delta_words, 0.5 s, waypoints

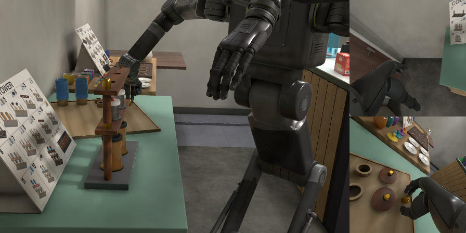R -188 502 1706, 0 100 0, 4 0 100, 38, tips 15 20 124, 24 73 126, 6 73 125, -10 40 66, -22 39 59. L 121 183 755, 0 100 0, 69 0 72, 96, tips 15 12 123, 21 -106 124, 4 -106 125, -13 -107 122, -28 -104 102. Base. Camera 528, 1 31 95, 100 -4 0

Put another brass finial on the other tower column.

R right 0 close 11t500505500i500493500m500494500r500500500l500500500 L right 0 tipaway 0 B500500500
